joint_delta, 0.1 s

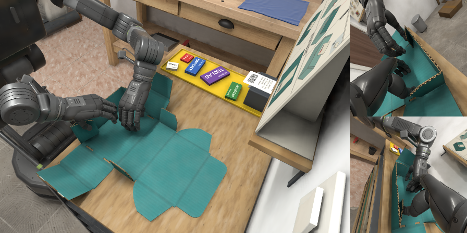R joints 81 44 -75 105 85 -45 -6, 510 -51 64, 12 22 -97, 44 86 26, 55, tips 13 10 124, 21 80 125, 4 81 126, -12 81 122, -28 82 109. L joints 69 20 -50 76 79 -78 -54, 571 36 18, 19 -2 -98, 4 100 -2, 45, tips 15 -17 124, 21 -77 125, 4 -78 125, -13 -78 122, -27 -79 109. Torso joints 218. Base. Camera 889 -317 611, -28 57 -77, 86 51 7

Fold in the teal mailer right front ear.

R499503501508496500509497t502503500i500500500r500500500 L491497491491493505493511t500504501i502487501m500500500r500500500l500500500 T499 B500500500
